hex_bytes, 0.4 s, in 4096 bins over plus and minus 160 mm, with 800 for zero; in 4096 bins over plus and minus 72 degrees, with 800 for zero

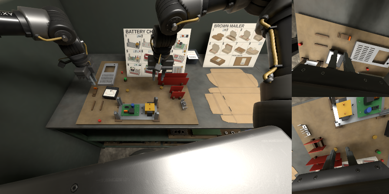R 64 376 386, 0 100 0, -100 0 -1, 33. L -297 415 398, 1 100 -1, -1 1 100, 19. Base. Head -11 55. Camera 543, 0 82 57, 100 0 0

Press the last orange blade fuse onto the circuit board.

800800800800800800B3E98F944A64800800800D47800800800800800
